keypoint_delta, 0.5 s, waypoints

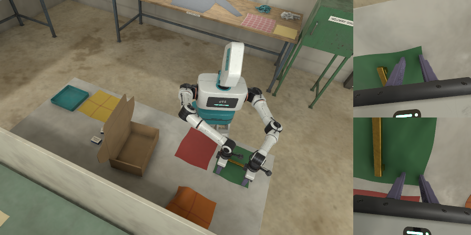R 365 1310 719, 0 100 0, -43 0 -90, 40. L 515 1311 645, 0 100 0, -44 0 -90, 40. Base. Camera 1327, 5 75 65, 100 -7 0

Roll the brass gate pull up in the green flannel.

R500503500 L501502499 B500500500
